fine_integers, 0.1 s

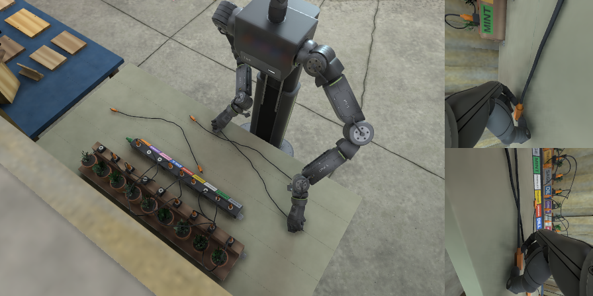R 283 -119 1, 13 -63 -77, 98 19 1, 17, tips 13 19 90, 14 61 92, 5 36 62, -8 33 55, -18 33 50. L 486 471 1, 9 64 -76, -99 13 0, 13, tips 14 -22 90, 14 -58 91, 5 -36 62, -8 -34 55, -18 -33 50. Base. Camera 977 430 1314, -40 -29 -87, -59 81 0
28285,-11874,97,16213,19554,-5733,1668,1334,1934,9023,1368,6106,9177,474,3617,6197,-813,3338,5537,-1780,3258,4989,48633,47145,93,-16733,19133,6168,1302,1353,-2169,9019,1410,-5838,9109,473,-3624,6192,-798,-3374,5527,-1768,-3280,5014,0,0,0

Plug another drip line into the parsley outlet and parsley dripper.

28295,-11821,-152,16181,19611,-5792,1172,1433,2215,9084,1467,5662,9178,472,3618,6207,-819,3333,5542,-1763,3253,4983,48611,47165,-101,-16737,19155,6195,804,1454,-2513,9019,1402,-5510,9110,471,-3620,6197,-802,-3376,5527,-1788,-3315,4979,0,12,-1
